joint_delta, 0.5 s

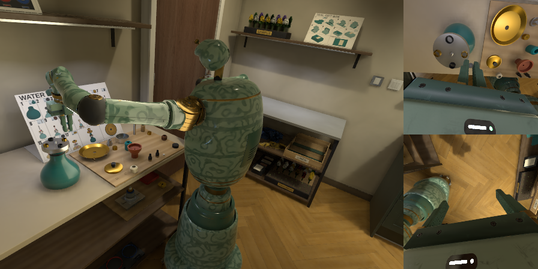R joints 91 14 87 122 53 122 2, 191 -568 175, 0 0 -100, 0 -100 0, 110. L joints 117 66 -102 84 135 -115 44, 513 458 241, 0 -1 -100, -18 -98 1, 10. Torso joints 277. Base. Camera -384 918 716, 44 -78 -44, -83 -54 13

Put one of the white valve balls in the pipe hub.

R495499503499504500502500 L462497508329471514326490 T502 B500500500
